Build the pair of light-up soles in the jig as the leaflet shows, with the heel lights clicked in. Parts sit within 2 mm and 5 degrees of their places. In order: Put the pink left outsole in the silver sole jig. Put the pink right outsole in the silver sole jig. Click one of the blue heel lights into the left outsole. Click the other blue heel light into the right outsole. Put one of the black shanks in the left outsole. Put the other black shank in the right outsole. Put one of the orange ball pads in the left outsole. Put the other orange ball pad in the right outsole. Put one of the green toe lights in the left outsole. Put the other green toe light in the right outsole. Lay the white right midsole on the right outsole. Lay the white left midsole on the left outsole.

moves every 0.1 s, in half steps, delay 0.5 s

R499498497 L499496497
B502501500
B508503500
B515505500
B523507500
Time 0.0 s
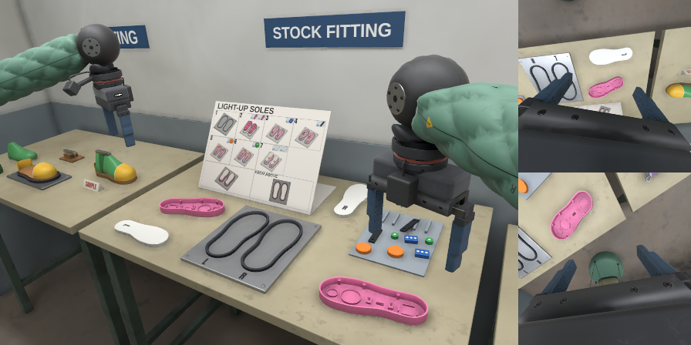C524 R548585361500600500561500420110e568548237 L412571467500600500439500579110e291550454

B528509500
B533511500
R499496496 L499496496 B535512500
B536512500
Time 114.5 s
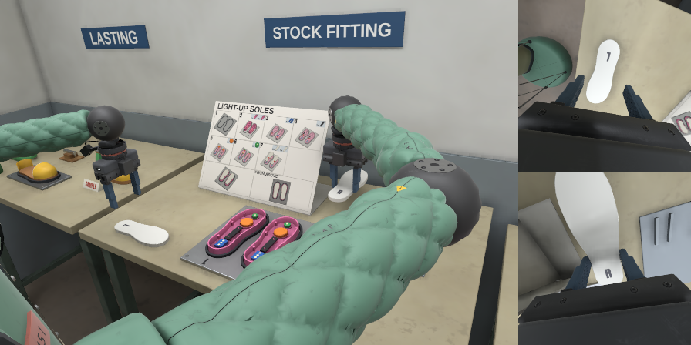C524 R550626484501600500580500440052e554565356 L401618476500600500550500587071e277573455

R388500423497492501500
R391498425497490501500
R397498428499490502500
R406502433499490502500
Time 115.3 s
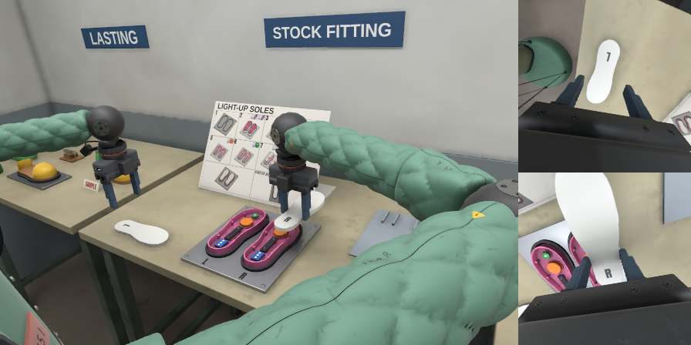C524 R511625451501600500579499438052e567564338 L401618476500600500550500587071e277573455

R499520497
hold
hold
hold
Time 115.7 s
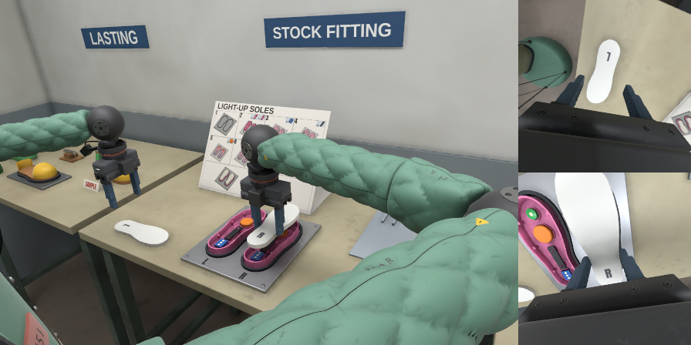C524 R496628441500600500582500443052e568567337 L401618476500600500550500587071e277573455

hold
hold
hold
hold
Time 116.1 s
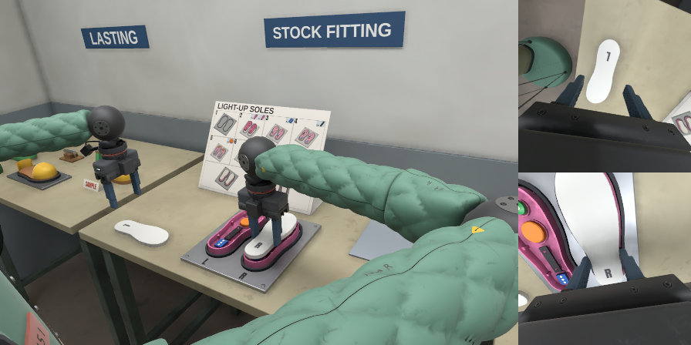C524 R495633440500600500582500443052e567569337 L401618476500600500550500587071e277573455

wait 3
R501500496500498500500
R501504496
R501508496
R499508497
R499506497
hold
hold
R501498498500498500513
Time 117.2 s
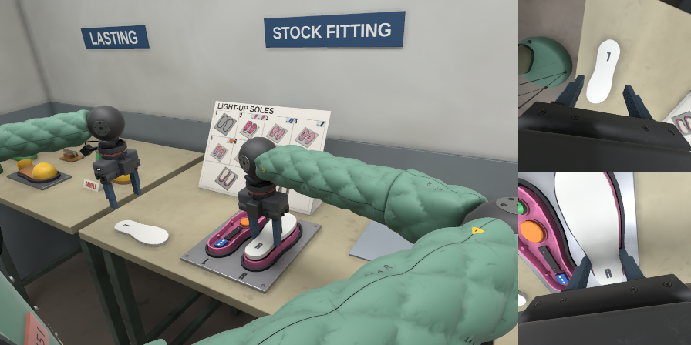C524 R495634440500600500583500444052e567570337 L401618476500600500550500587071e277573455

hold
R499498497500500500500
hold
hold
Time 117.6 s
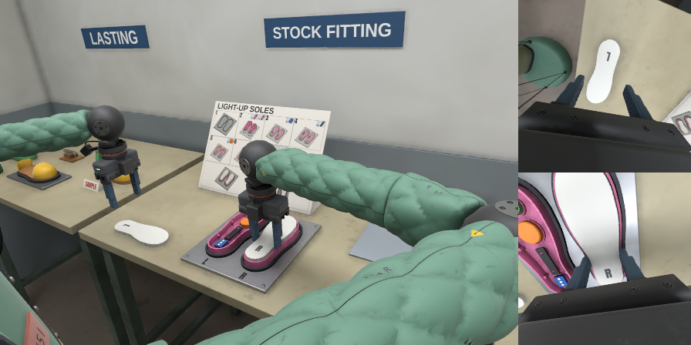C524 R495635440500600500583500444052e567571337 L401618476500600500550500587071e277573455

hold
R501468496 L499522496
R506440494500500500525 L499548497
R525424479 L499566497
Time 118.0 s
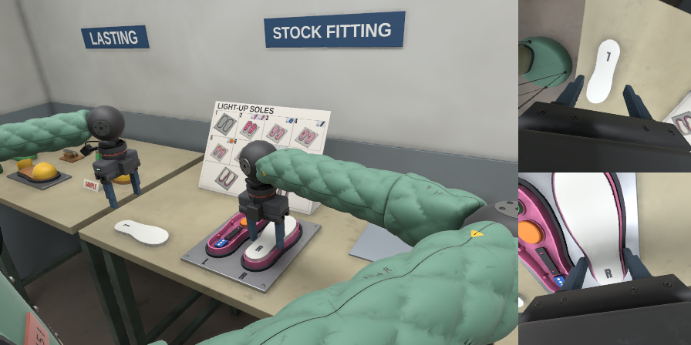C524 R495635440500600500583500444065e567571337 L401618476500600500550500587071e277573455

R548428458 L499566497e506500506
R580438437 L501554496
R595450423 L501536496
R603460417 L501516498
R605460417 L499506497
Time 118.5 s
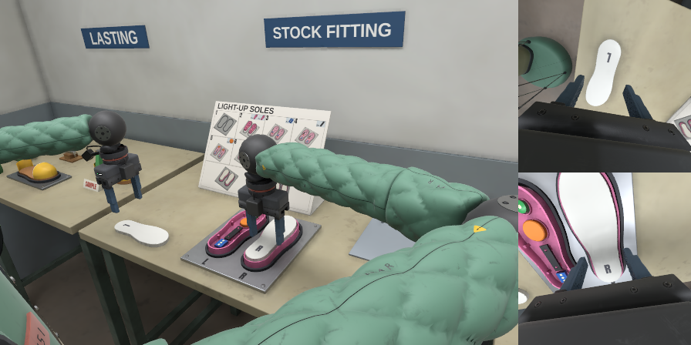C524 R495630440500600500583500444069e568568336 L401623476500600500550500587071e277572455

R603460419
R598460421
R589464427e520482410
R575470440e514484427 Le510500509
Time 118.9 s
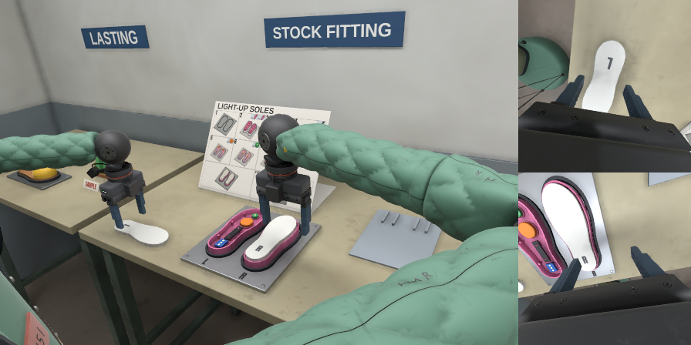C524 R509618429500600500583500444090e576561321 L401634476500600500550500587071e277572455

R553478458
R536482471
R516498482 L499502497
R507494492
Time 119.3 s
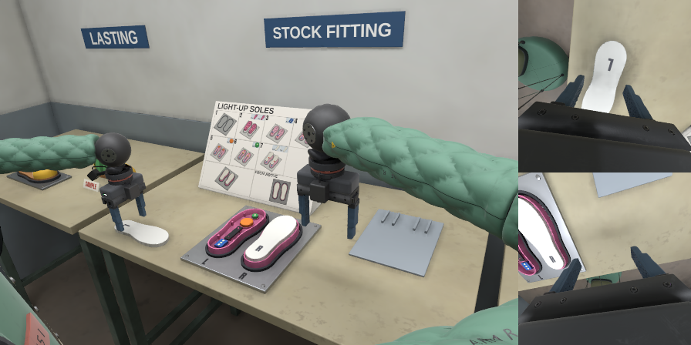C524 R528611414500600500583500444090e583558298 L401635476500600500550500587071e277572455

R501496496
hold
hold
hold
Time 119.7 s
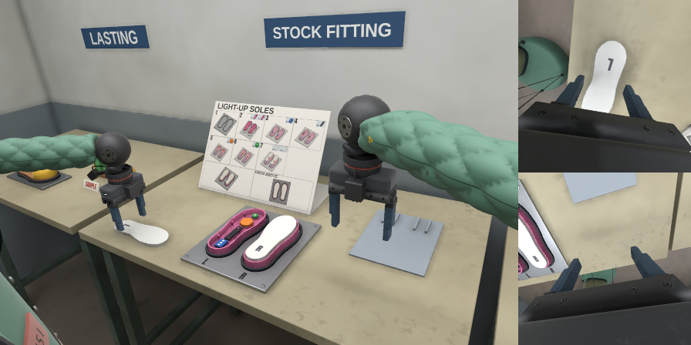C524 R542606403500600500583500444090e585556285 L401635476500600500550500587071e277573455

hold
hold
hold
hold
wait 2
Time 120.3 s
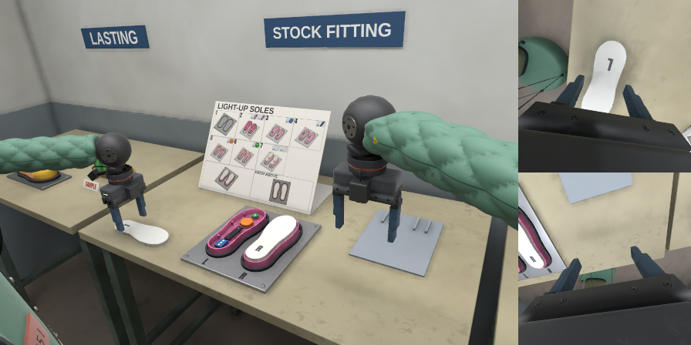C524 R543606402500600500583500444090e585556283 L401635476500600500550500587071e277573455

L501510498
L501524498
L501530498
L501522498
L499512497
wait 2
L501496498500500500478
hold
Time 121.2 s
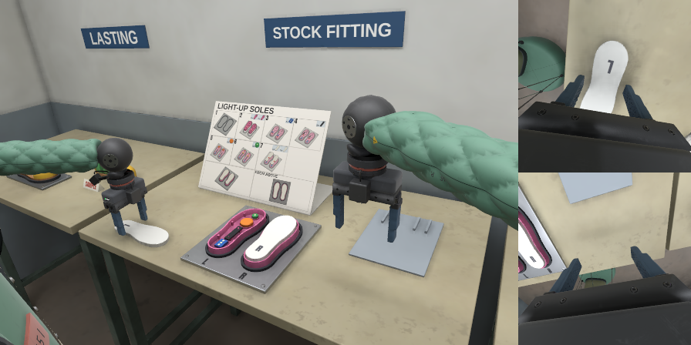C524 R543606402500600500583500444090e585556283 L401640476500600500550500587071e277572455

hold
hold
hold
hold
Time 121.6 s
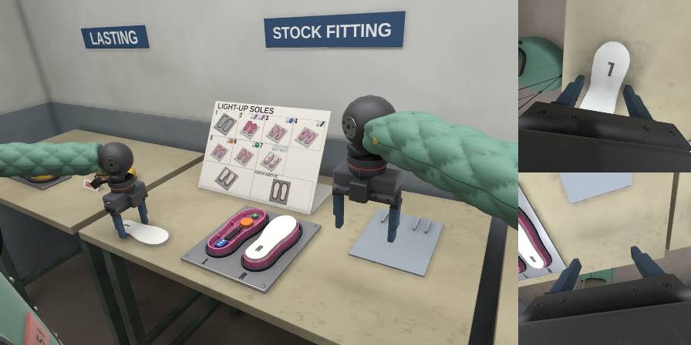C524 R543606402500600500583500444090e585556283 L401642476500600500550500587071e277572455

L499472496
L501446496
L506428495500496500500
L517428493500490500500e521502521
L545440484500472500500
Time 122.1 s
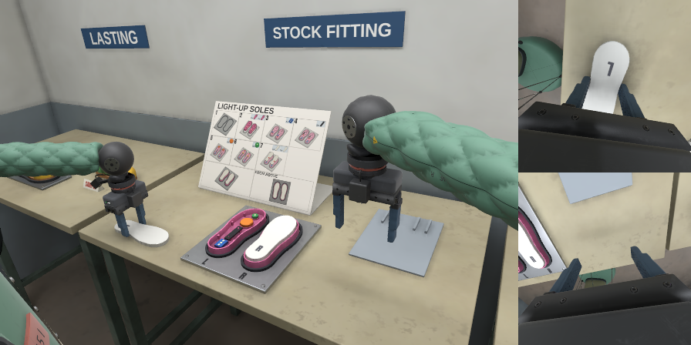C524 R543606402500600500583500444090e585556283 L401642476500600500550500587052e277572456

L574458477500454500500
R501498498 L597478471500440500500
L608490469500434500500
L611496465500430500500
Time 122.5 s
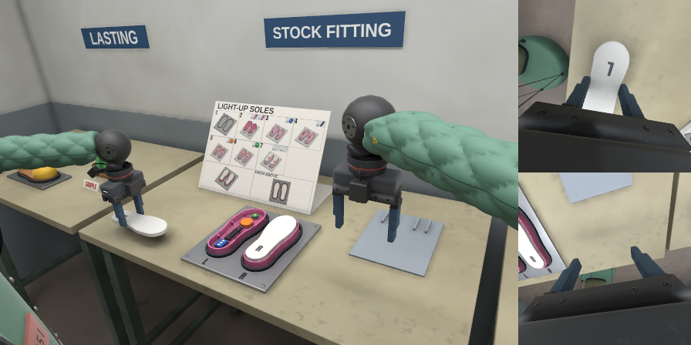C524 R543606402500600500583500444090e585556283 L402631476500600500548500588052e277571455

L609498465500430500500
L609496465501430498500
L609496467501432498500
L611496465501430498500e640458562
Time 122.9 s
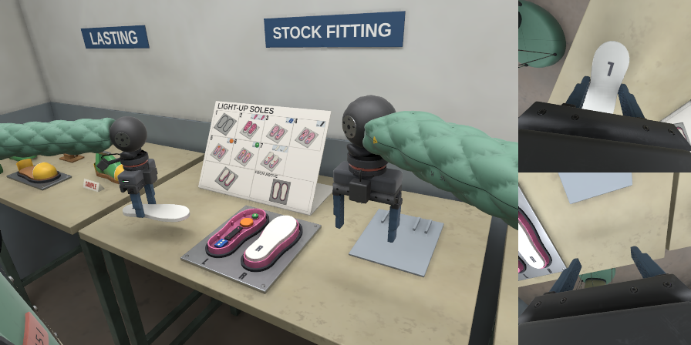C524 R543606402500600500583500444090e585555283 L418625471500600500517500599052e289567467

L611496467501430498500
L604496469500434500500
L598498467500438500500
L577512474501450498500
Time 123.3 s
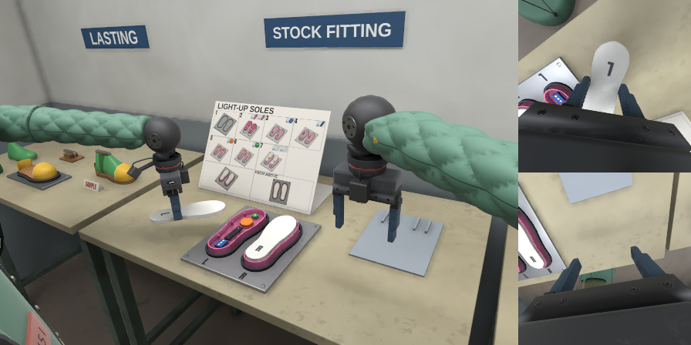C524 R543606402500600500583500444090e585555283 L440625465500600500468500595052e313558484

L553526483501464498500
L526536489501480498500e550504509
R499496497 L508532496
L499520497
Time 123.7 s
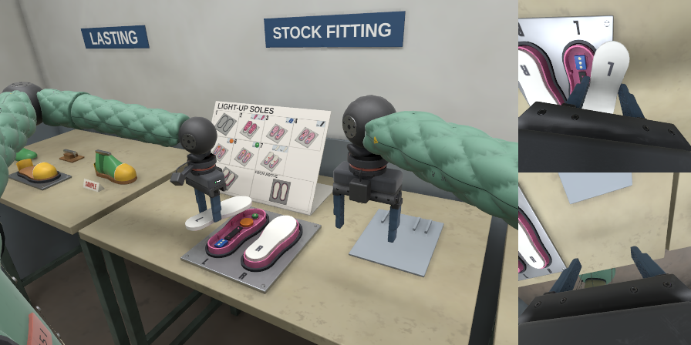C524 R543606402500600500583500444090e585555283 L462625458499600500428500570052e340550494

hold
hold
hold
hold
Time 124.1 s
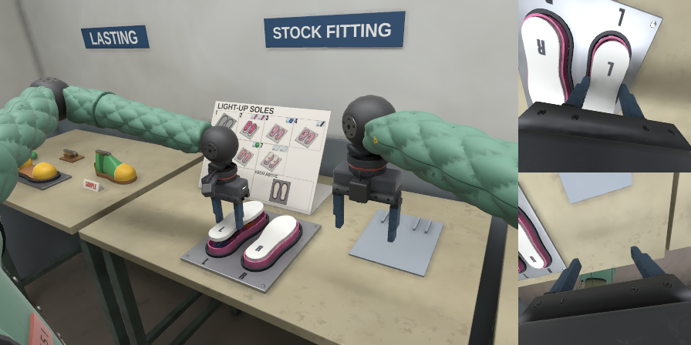C524 R543605402500600500583500444090e585555284 L472631455500600500415500552052e356549498

hold
hold
hold
hold
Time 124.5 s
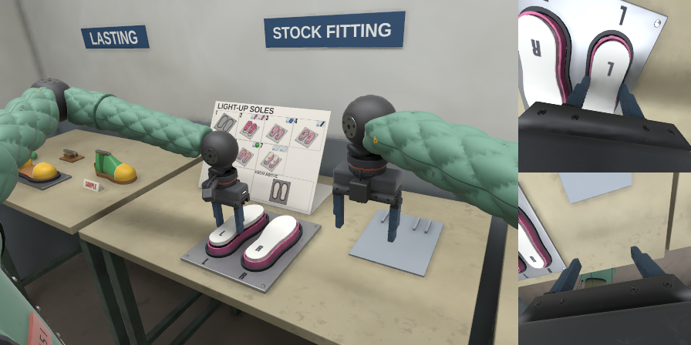C524 R543605402500600500583500444090e585555283 L472633455500600500415500553052e356550498

hold
L499500497
L499504497
L499508497
L499508496
L499506496
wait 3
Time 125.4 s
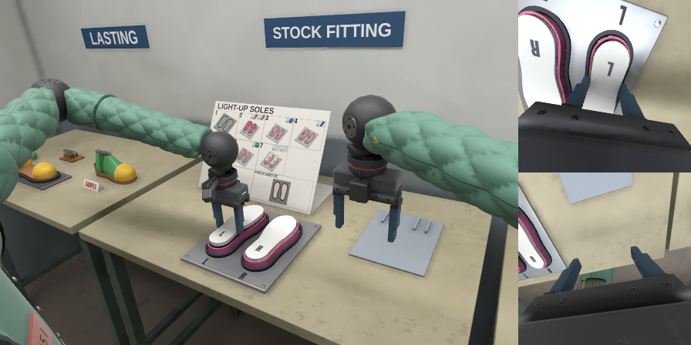C524 R543605402500600500583500444090e585555283 L472633455500600500415500553052e356550498

hold
hold
L499498497500500500513
hold
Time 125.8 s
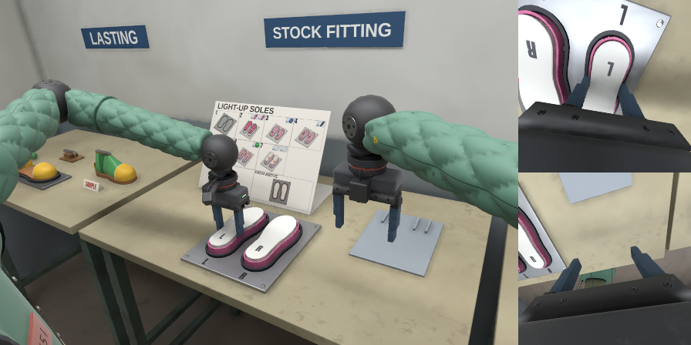C524 R543605402500600500583500444090e585555283 L472635455500600500415500553052e356551498

hold
hold
L501496498
hold
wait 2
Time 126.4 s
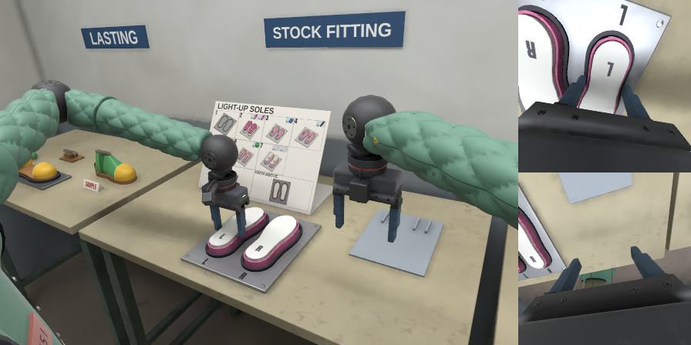C524 R543605402500600500583500444090e585555283 L472635455500600500415500553065e356551498

L499472497
L499444496500500500525
L505420485
L509414471e523464499
L517404451
L519406437
L519418437
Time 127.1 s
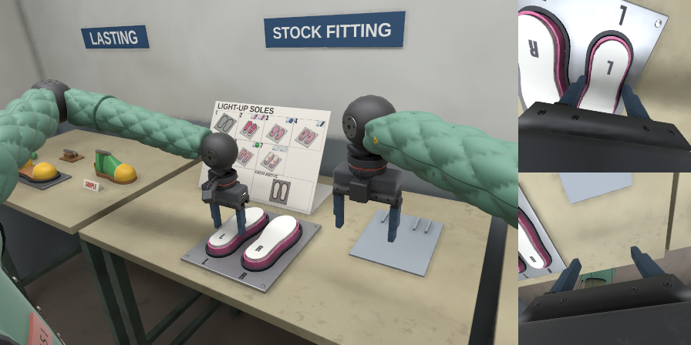C524 R543606402500600500583500444090e585555283 L472632455500600500415500553065e356551498

L517430445
L512450460
L506466473e528476498
L502480486e517486499
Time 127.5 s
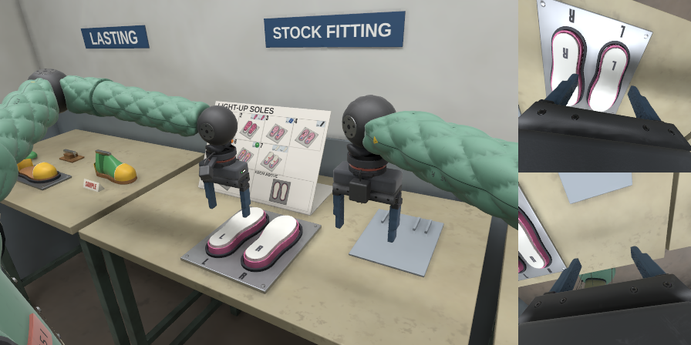C524 R543605402500600500583500444090e585555283 L473617450501600500415500553090e358544497

L502488492
hold
L501498496
hold
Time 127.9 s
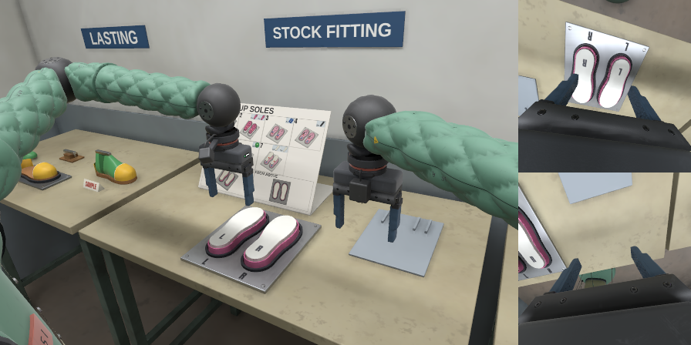C524 R543605402500600500583500444090e585555284 L477602439500600500415500553090e365537497

hold
hold
hold
hold
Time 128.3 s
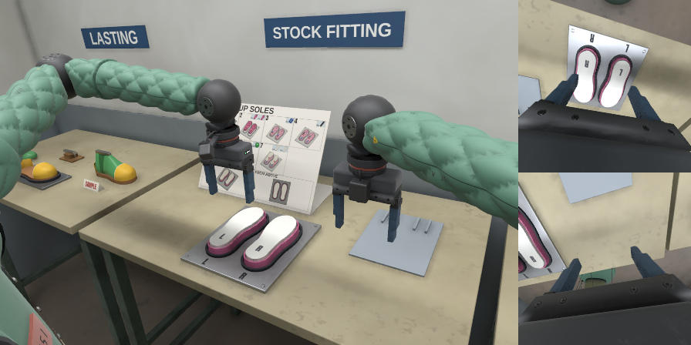C524 R543605402500600500583500444090e585555284 L477600438500600500415500553090e367535497

hold
hold
hold
hold
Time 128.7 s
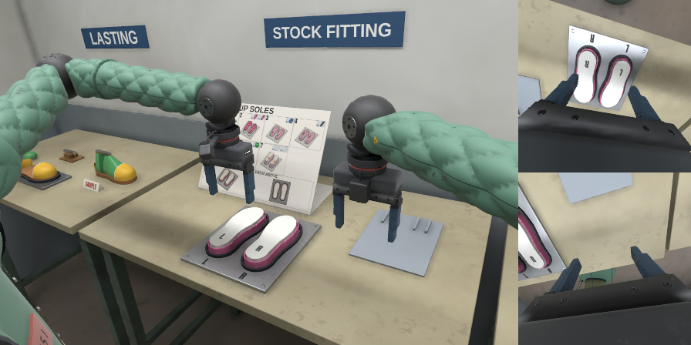C524 R543605402500600500583500444090e585555283 L478601438500600500415500553090e367535497

hold
hold
hold
hold
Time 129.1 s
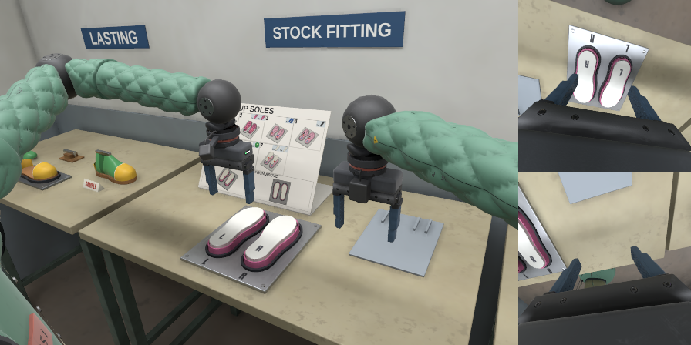C524 R543605402500600500583500444090e585555283 L478601438500600500415500553090e367535497

done
